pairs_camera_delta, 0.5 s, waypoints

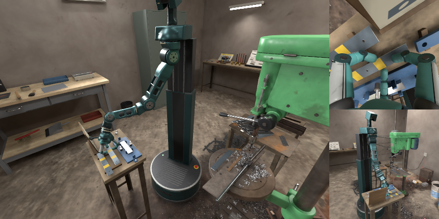R -381 279 1018, -1 85 53, 37 -48 79, 38, tips 0 -27 136, 24 14 136, -24 14 136. Base. Camera 1503, -4 -88 -47

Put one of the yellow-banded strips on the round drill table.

position x=-1 y=+2 z=+0 rotation rx=+0.2 ry=+0.1 rz=-0.3 grip=-19 thumb thumb_x=+0 thumb_y=+5 thumb_z=-2 index index_x=-5 index_y=-3 index_z=-2 middle middle_x=+6 middle_y=-3 middle_z=-3 | base forward=+0 left=+0 turn_left=+0.0
